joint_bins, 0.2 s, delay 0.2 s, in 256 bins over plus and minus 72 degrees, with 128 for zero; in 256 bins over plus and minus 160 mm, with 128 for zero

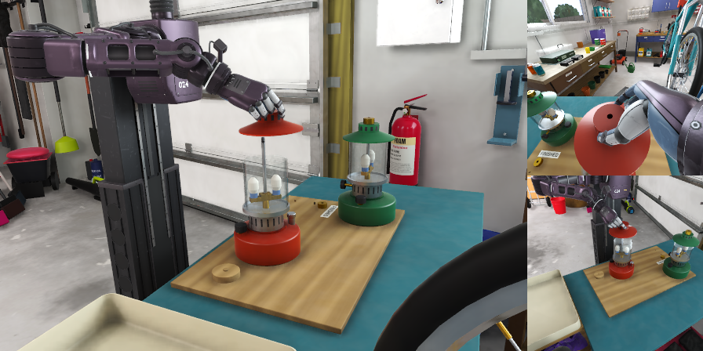R joints 75 81 -81 125 64 -34 84, 478 -200 1165, 17 68 -71, 97 -23 0, 34, tips 13 5 105, 13 64 105, 5 38 53, -9 36 47, -18 35 43. Torso joints 803. Base. Camera 870 -968 1281, -46 84 -28, 88 47 -4

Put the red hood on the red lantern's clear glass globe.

127 128 127 128 132 130 122 59 128 128 128 128 128 128 128 128 128 128 128 128 128 128 128 128 128 128 128
